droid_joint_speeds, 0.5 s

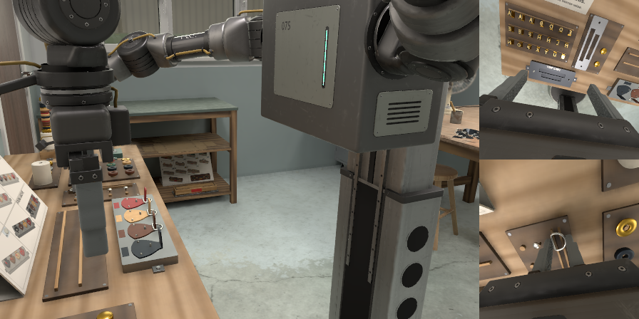R joints 84 45 -125 48 -56 21 -75, 560 -574 20, 0 0 -100, -6 -100 0, 25. L joints 117 30 -115 101 -75 20 158, 535 249 273, 0 0 -100, 0 -100 0, 110. Torso joints 733. Base. Camera 539 655 450, -38 -88 -29, -92 39 1

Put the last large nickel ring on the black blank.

[0.13, 0.21, 0.25, 0.64, -0.19, -0.39, 0.59, 0.87, 0.00, 0.00, 0.00, 0.00, 0.00, 0.00, 0.00, 0.00, 0.000, 0.000, 0.000, 0.000]
